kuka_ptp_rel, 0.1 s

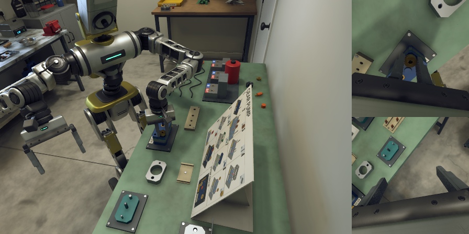R joints 55 78 -33 118 -103 91 37, 439 -371 1064, 47 -2 -88, -6 -100 0, 110. L joints 81 12 -83 87 -99 94 46, 438 -7 927, 0 0 -100, -47 -88 0, 25. Torso joints 408. Base. Camera 994 -356 1558, -61 46 -65, 65 76 -6

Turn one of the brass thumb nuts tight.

R: PTP_REL {A1 0.02, A2 -0.05, A3 -0.01, A4 -0.02, A5 -0.03, A6 0.04, A7 0.00}
L: PTP_REL {A1 0.38, A2 0.14, A3 -0.51, A4 0.07, A5 0.38, A6 -0.46, A7 -11.61}
L: GRIP(17.1)
